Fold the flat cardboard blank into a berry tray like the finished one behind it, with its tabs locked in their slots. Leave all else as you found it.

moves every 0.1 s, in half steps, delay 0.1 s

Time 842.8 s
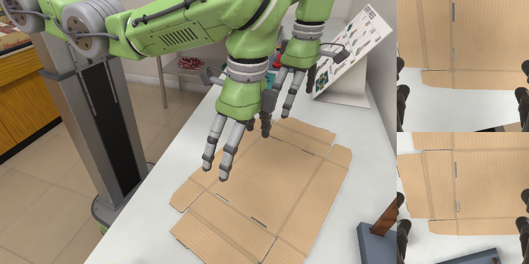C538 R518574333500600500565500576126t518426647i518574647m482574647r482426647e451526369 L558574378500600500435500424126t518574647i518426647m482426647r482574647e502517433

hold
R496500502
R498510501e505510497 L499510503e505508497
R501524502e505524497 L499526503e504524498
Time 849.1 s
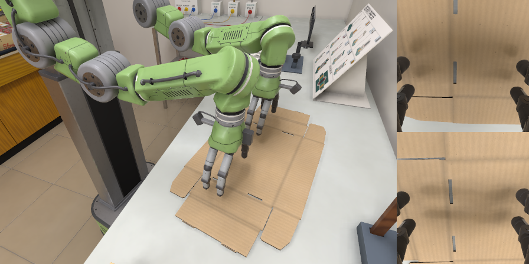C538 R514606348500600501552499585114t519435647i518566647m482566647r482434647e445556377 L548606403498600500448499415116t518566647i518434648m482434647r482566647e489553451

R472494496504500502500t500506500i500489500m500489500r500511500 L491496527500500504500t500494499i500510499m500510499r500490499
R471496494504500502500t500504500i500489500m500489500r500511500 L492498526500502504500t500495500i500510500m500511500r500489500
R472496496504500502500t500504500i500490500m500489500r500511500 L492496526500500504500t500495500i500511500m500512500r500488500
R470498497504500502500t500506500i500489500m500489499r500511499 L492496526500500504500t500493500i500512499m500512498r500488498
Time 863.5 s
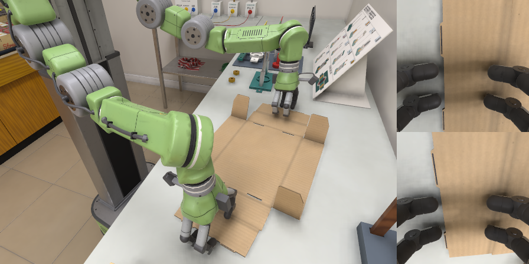C538 R506615315517599501553490584047t518468630i518532631m482532630r482468631e437558365 L574615423507599484447490416048t518532630i518468631m482469629r482531630e498555462

R506504513 L489506490
R504502510 L490504492
R502500508t500501501 L491502494
R502494508 L492498495m500502502
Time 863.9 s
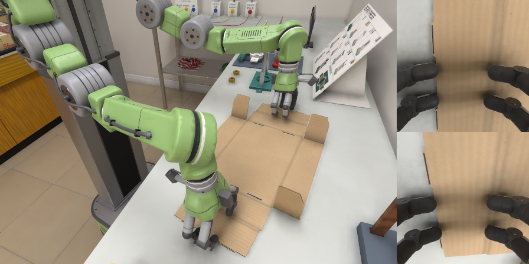C538 R507615317517599501553490584049t518466631i518532631m482532630r482468631e437558366 L573615421507599484447490416048t518532630i518468631m482466630r482531630e497555461

R502488508t500503501 L492490495
R504480510t500504500 L491482494m500505501
R504474514t500506499 L490476492m500507500
R506468517t500507498 L488470488m500509499
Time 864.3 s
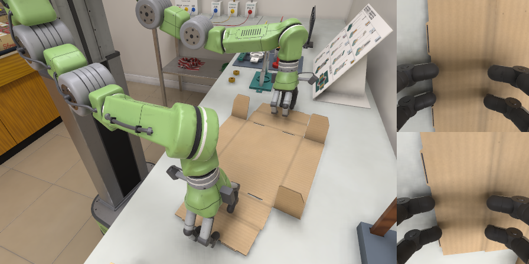C538 R507613317517599501553490584051t518464633i518532631m482532630r482468631e438558366 L572613420506599484447490416048t518532630i518468631m482462633r482531630e497555461

R508468521t500508497 L485468483m500512497
R513468525t500510496 L484468477m500516496
R516472530t500511496 L481472472m500519495
R518478533t500513495 L477476470m500523494
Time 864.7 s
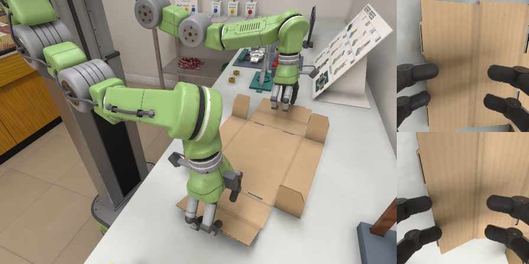C538 R509606320517599501552490585054t518462633i518532631m482532630r482468631e438556367 L570606418507599485447491416048t518532630i518468631m482455634r482531630e496553460

R519484535t500515495 L476482468m500526493
R517496532t501515496e505494511 L477494470m500529491
R512506528t501512499 L479506473m500530491
R509512523 L480514475m500526493
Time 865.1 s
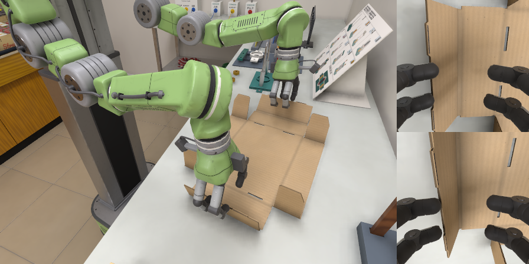C538 R513601325517599501552491585042t519474626i518532631m482532630r482468631e440554368 L568601414508599485446492416048t518532630i518468631m482467627r482531630e496551458

R503514517502502499500t500502504 L482518483m500514499
R491524496t500497506 L497522507m500503503
R478536476t500494507 L513530532m500497505
R470548467t500490508 L522540543m500491508
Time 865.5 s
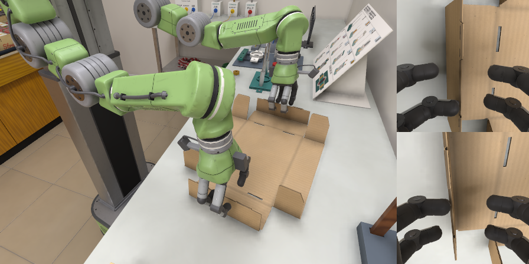C538 R513602325517599501553490584034t519481623i518532631m482532630r482468631e440554369 L567604412506599485447490416048t518532630i518468631m482488621r482531630e495552457

R471554468t500488509 L524536535m500488508
R475536471t500490508 L517524520m500487507
R481482469t499495503 Lm500488505
R490444492t500499500 Lm500493501
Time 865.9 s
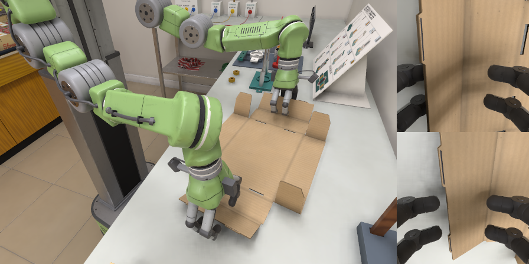C538 R508609318516599502553490584047t519469632i518532631m482532630r482468631e438556366 L571611418506599484447489416048t518532630i518468631m482474631r482531630e497554460

R505434520500500500500t500500499 Lm500496499
R529452555498500508500t500501498
R548478583499500517500
R562494605499500522500
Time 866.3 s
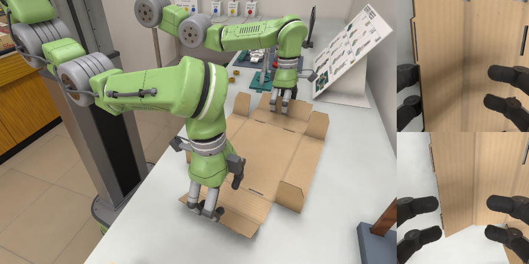C538 R511599324514599501553492584047t518469631i518532631m482532630r482468631e440552367 L570610419506598484447490416048t518532630i518468631m482468631r482531630e496554460

R566500612499500522500
R559510600499498514500 L498500501
R545526578500498507500
R531556558
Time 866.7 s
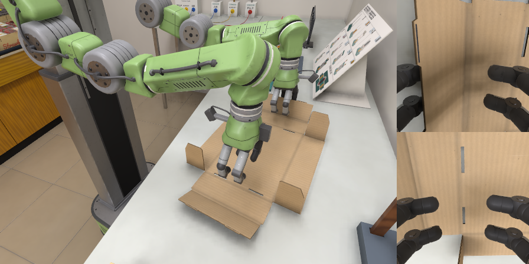C538 R524600345500600500553500585047t518469630i518532631m482532630r482468631e451548374 L571611419506599484447489416048t518532630i518468631m482468631r482531630e496554460

R522576543
R510558524502500499500
hold
R500502500
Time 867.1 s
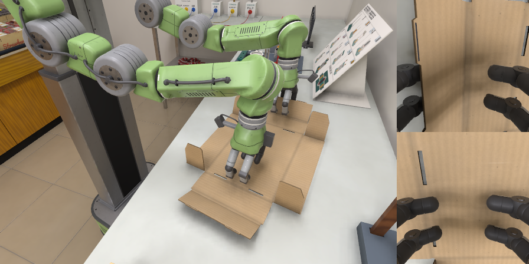C538 R528612353499600500553500585047t518469630i518532631m482532630r482468631e455552377 L571611419506598484447489416048t518532630i518468631m482468631r482531630e496554460

hold
hold
hold
R497498499
R496498498
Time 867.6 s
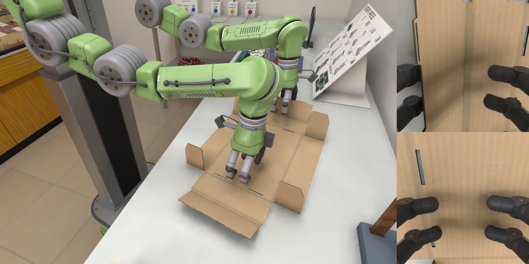C538 R528612353500600500553500585047t518469630i518532631m482532630r482468631e455552377 L571611419506598484447489416048t518532630i518468631m482468631r482531630e496554460

hold
hold
hold
R503508512 L498512504
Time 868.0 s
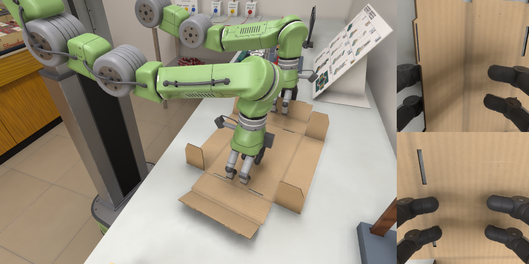C538 R528612352500600500553500585047t518469630i518532631m482532630r482468631e454552377 L571611419506598484447489416048t518532630i518468631m482468631r482531630e496554460

R507520524 L495524503
R505530520 L487518489
R501532509 L480498475
R498520501 L480478475
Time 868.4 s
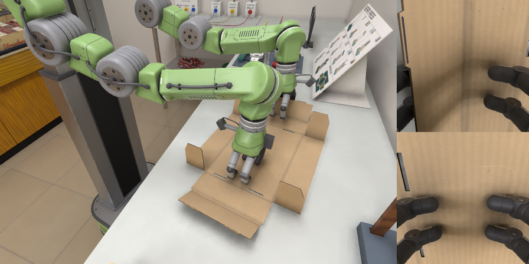C538 R529616355500600500553500585046t518469630i518531630m482531630r482468630e455553378 L569614417506598484447489416048t518532630i518468631m482468631r482531630e495555460

L486468481
Rm500501501 L490460480
Ri500501502r500500502 L488456477i500502499
Rt500500502m500501502 L482450471m500501499
